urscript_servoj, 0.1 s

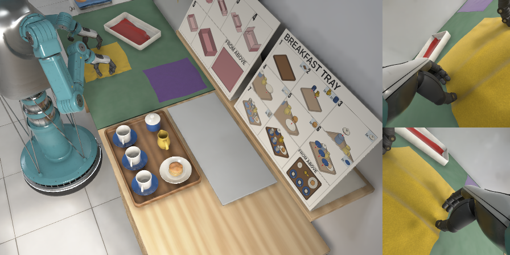R joints -2 26 -40 132 -20 -92 62, 328 -174 15, 0 0 -100, 95 -33 0, 35, tips 15 22 124, 21 71 126, 5 71 125. L joints 25 19 -57 114 1 -79 42, 399 29 15, 0 0 -100, -95 33 0, 35, tips 15 -21 124, 21 -71 126, 4 -71 125. Torso joints 312. Base. Camera -395 -1561 1392, 44 46 -77, 72 -70 -1
servoj([-0.0416, 0.4518, -0.6946, 2.3123, -0.3563, -1.5987, 1.0847]) # right
rq_move(163) # right
set_thumb([0.015, 0.022, 0.124]) # right
set_index([0.021, 0.071, 0.126]) # right
set_middle([0.005, 0.071, 0.125]) # right
servoj([0.4292, 0.3290, -0.9870, 1.9853, 0.0154, -1.3731, 0.7413]) # left
rq_move(163) # left
set_thumb([0.015, -0.021, 0.124]) # left
set_index([0.021, -0.071, 0.126]) # left
set_middle([0.004, -0.071, 0.125]) # left
set_torso([0.312])
set_base([0.000, 0.000, 0.0000])

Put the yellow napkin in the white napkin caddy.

servoj([-0.0498, 0.4521, -0.7012, 2.3133, -0.3668, -1.5968, 1.0886]) # right
rq_move(190) # right
set_thumb([0.015, 0.026, 0.124]) # right
set_index([0.021, 0.066, 0.126]) # right
set_middle([0.005, 0.067, 0.125]) # right
servoj([0.4207, 0.3347, -0.9898, 1.9942, 0.0111, -1.3764, 0.7434]) # left
rq_move(188) # left
set_thumb([0.015, -0.026, 0.124]) # left
set_index([0.021, -0.067, 0.125]) # left
set_middle([0.004, -0.066, 0.125]) # left
